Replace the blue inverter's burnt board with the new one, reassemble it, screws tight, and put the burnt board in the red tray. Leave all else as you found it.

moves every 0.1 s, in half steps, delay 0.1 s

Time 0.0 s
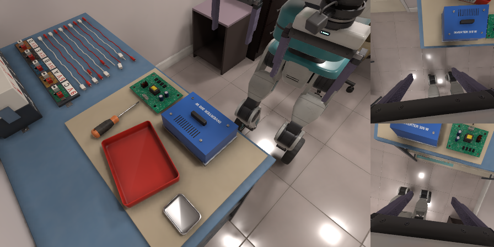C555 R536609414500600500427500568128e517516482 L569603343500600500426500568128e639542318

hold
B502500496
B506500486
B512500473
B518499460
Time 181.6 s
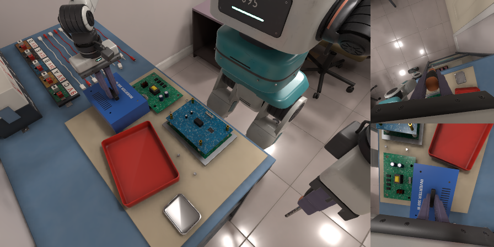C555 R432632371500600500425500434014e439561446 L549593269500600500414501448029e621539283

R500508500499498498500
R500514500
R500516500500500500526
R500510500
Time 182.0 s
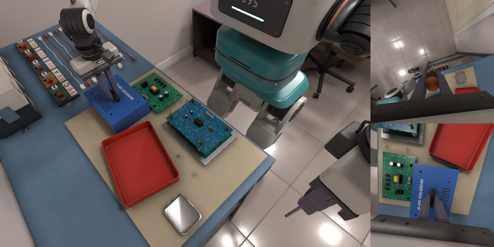C555 R432635371500600500425500434014e438563446 L548593269500600500414501448029e621539283

R502502499
hold
hold
hold
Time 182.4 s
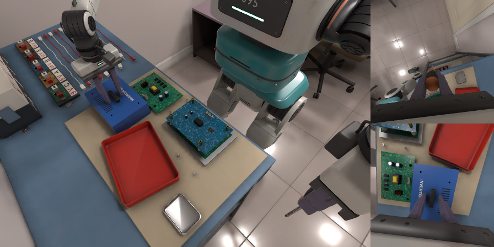C555 R432636371500600500425500434040e438563446 L549593269500600500414501448029e621539283

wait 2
R500494500
R500484500
R500470500
R506462498500500500496
R532462488
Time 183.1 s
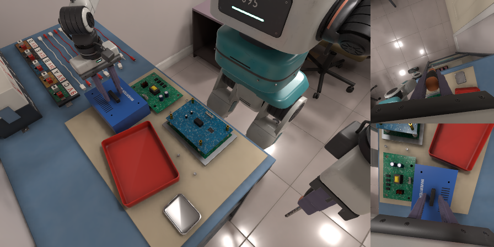C555 R432632371500600500425500434040e439562446 L549593269500600501414501448029e621539283

R565468474
R587478464e502478464
R598488460
R602496460
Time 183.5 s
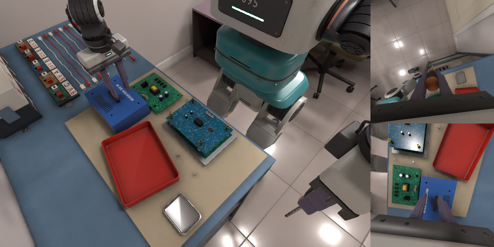C555 R444625366500600500425500434036e439558441 L549593269500600500414501448029e621539283

R602500460
R601502461
R601502461e515490430
R602504460e522488425
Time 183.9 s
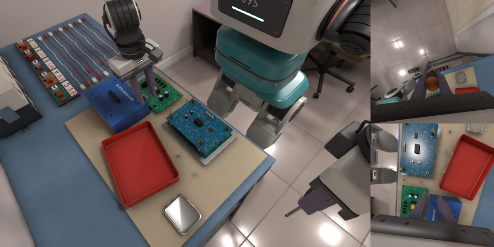C555 R467625357500600501425500434036e440556427 L549593269501600500414501448029e621539283

R602506460
R601510461
R599514461
R586522467
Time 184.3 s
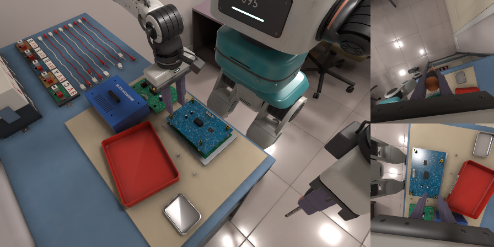C555 R487626349500600501425500434036e447555408 L549593269500600500414501448029e621539283

R567526473
R537522484
R511514495
R500508500
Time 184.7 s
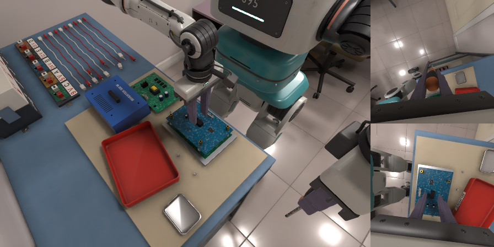C555 R505631342500600501425500434036e453557396 L549593269500600500414501448029e621539283

hold
hold
hold
R498508501498500501500e499494503
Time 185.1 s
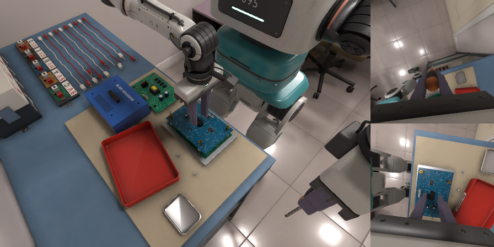C555 R505632342500600500425500434036e453558396 L549593269500600500414501448029e621539283

R498518501
R497526499
R500530500
R500522500
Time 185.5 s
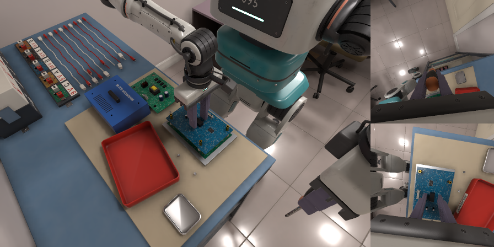C555 R504637342500600500425500434036e453559396 L549593269500600500414501448029e621539283

R500508500
hold
R502498499500500500464
hold
R500500500
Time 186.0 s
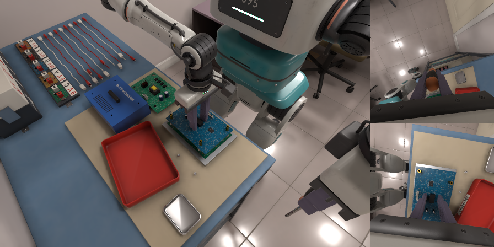C555 R504639342500600500425500434036e453560396 L549593269500600500414501448029e621539283

hold
hold
hold
hold
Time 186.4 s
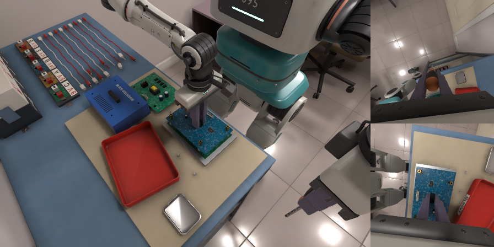C555 R504639342500600500425500434015e453560396 L549593269500600500414501448029e621539283

hold
R500488500
R500474500
R500454500
R494442501
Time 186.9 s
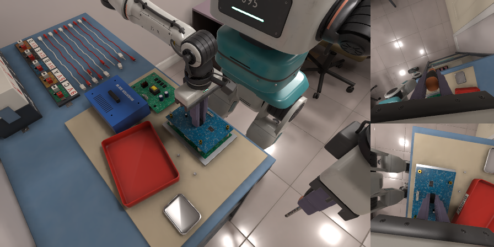C555 R504637342500600500425500434015e453559396 L549593269500600501414501448029e621539283

R464452503
R432468504
R408482505
R399490504e471496554
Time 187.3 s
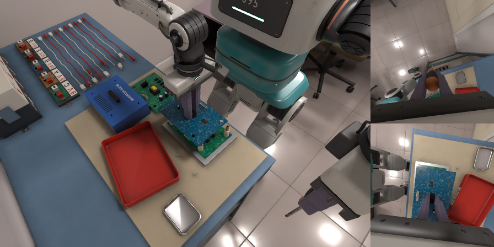C555 R497626342500600500425500434015e450555402 L549593269500600501414501448029e621539283

R395496504
R393500505
R393502505
R395502504
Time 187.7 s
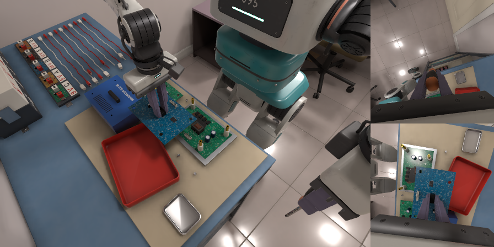C555 R476625343500600500425500434015e444556413 L549593269500600500414501448029e621539283

R395504504
R396504506e491504526
R396504506e495502513
R395506504e497506508
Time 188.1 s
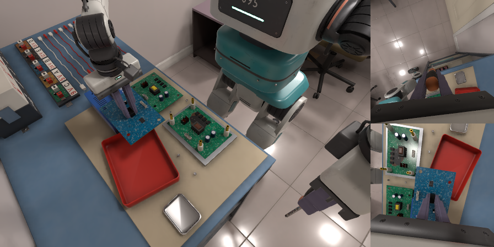C555 R453626345500600500425500434015e442558420 L549593269500600500414501448029e621539283

R395510504e499508503
R395510504
R397512503
R399514503
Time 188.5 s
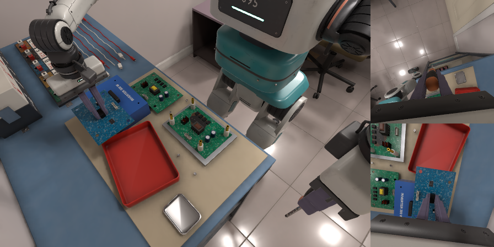C555 R426628346501600500425500434015e441560420 L549593269500600500414501448029e621539283

R407520501
R422530501
R454544500
R486558497
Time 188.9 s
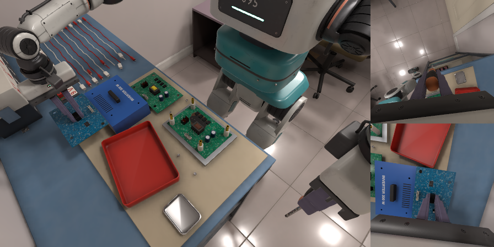C555 R406633347501600500425500434015e444564412 L549593269500600500414501448029e621539283

R498558496
R501548497
R504530498
R502516499
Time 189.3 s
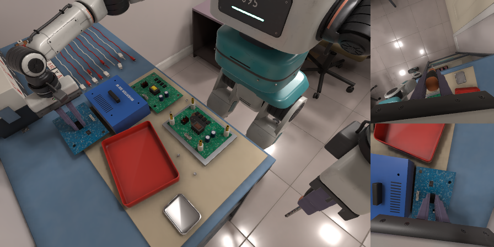C555 R404645347500600500425500434015e445571410 L549593269500600500414501448029e621539283

R500506500
R502504499
hold
hold
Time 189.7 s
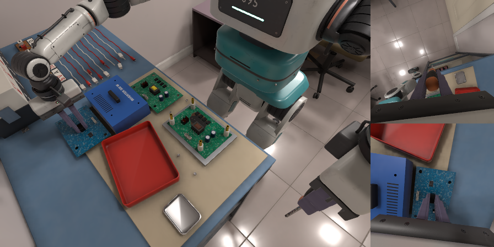C555 R404647347500600500425500434015e445572410 L549593269500600500414501448029e621539283

R500498500
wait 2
R499504498
R499508498
R500514500
R500514500500500500521
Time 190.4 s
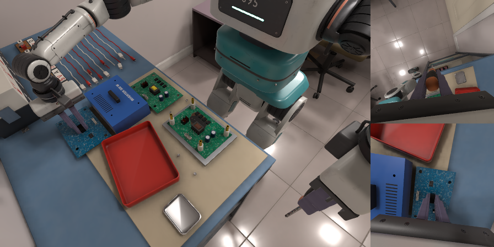C555 R404648347500600500425500434015e445573410 L549593269500600500414501448029e621539283

R500510500
hold
hold
hold
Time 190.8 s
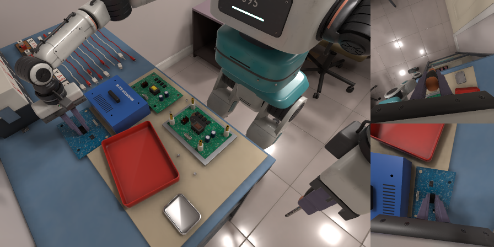C555 R404650347500600500425500434025e445574409 L549593269500600500414501448029e621539283

hold
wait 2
R500490500e498488496
R500480500
R500466500
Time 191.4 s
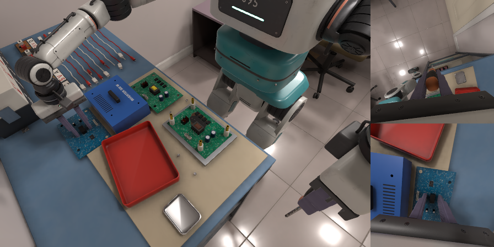C555 R404650347500600500425500434036e445573409 L548593269500600500414501448029e621539283

R504456500500500500494
R527444497
R555444496
R578454494e488470532
